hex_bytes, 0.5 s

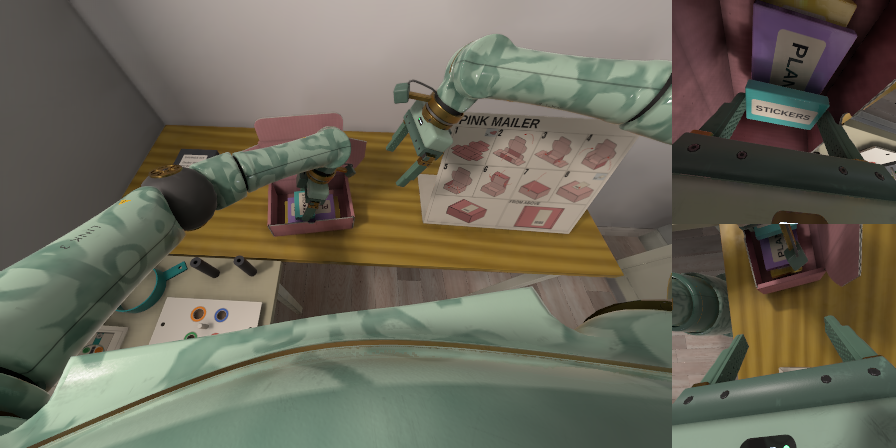R 140 387 364, -37 93 -4, -10 0 99, 97. L -87 534 354, -37 93 -5, 12 -1 -99, 89. Base. Head -8 62. Camera 1377, 0 88 47, 100 0 0

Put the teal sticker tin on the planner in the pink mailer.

8008008008008008001E78277F1867800800800438800800800800800
